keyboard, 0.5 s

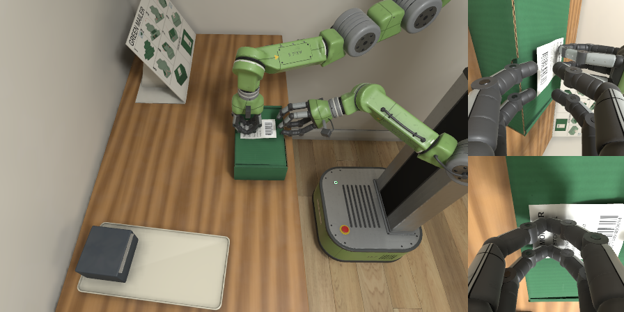R 39 773 623, -1 100 0, 100 1 -1, 0, tips 19 -4 146, 18 5 146, -18 6 146, -18 -3 146. L 156 755 620, -88 47 0, -47 -88 0, 16, tips 19 15 146, 18 -17 147, -18 -20 147, -18 15 147. Base. Camera 867, 0 83 55, 100 0 0

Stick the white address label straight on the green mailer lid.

L> d32 r10 s94 q10 x2 index 0 1 0 middle 0 5 -1
